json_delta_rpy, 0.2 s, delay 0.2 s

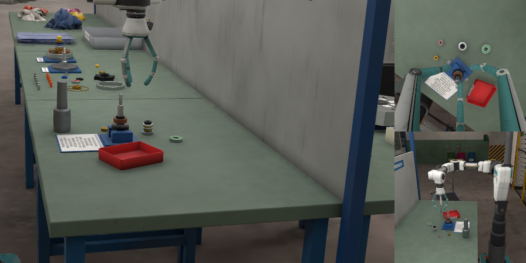R 513 26 189, 1 0 -100, 20 -98 0, 56, tips 0 -34 200, 30 17 200, -30 17 200. Base. Camera -57 -1966 610, 36 89 -27, 93 -36 5

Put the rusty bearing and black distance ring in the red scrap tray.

{"arm": {"position": {"x": -6.9, "y": -4.4, "z": -33.9}}}
